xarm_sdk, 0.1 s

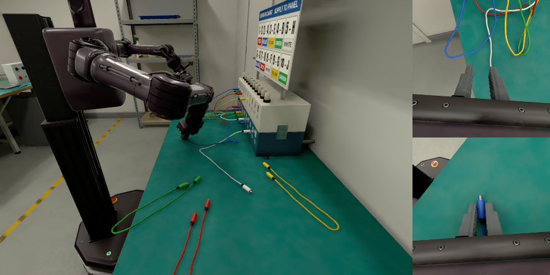R 369 -76 17, -20 53 -82, 93 36 0, 13. L 519 255 139, 45 -35 -82, -62 -79 0, 23. Base. Camera 189 -916 449, 29 84 -46, 94 -34 -2
right.set_servo_cartesian([368.8, -76.1, 17.3, -179.9, -34.7, 110.8])
right.set_gripper_position(99)
left.set_servo_cartesian([519.5, 255.2, 139.1, -179.9, -35.1, -38.2])
left.set_gripper_position(182)
base.move(0.0, 0.0, 0.0)

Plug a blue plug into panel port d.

right.set_servo_cartesian([368.9, -76.2, 17.3, -179.9, -34.7, 110.7])
right.set_gripper_position(4)
base.move(0.1, 0.0, 0.0)
